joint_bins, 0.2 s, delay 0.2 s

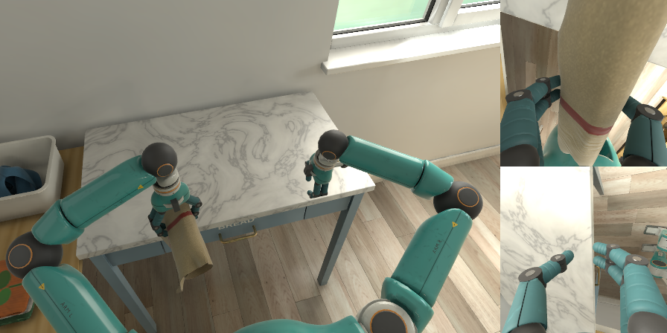R joints 132 84 -80 109 99 -87 -128, 540 -247 953, 26 1 -97, -97 -4 -26, 28, tips 0 -23 146, 12 22 147, -12 22 147. L joints 133 69 -65 106 -64 106 0, 452 151 1010, 0 0 -100, 30 -95 0, 65, tips 0 43 146, 12 -37 146, -12 -40 147. Torso joints 330. Base. Camera -45 68 1748, 65 -14 -75, -21 -98 0

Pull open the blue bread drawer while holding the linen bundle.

128 128 128 128 128 128 128 57 128 128 128 128 128 128 128 128 128 128 128 128 128 128 128 128 101 128 128 128 128 128 128 128 128 128 128 121 126 128
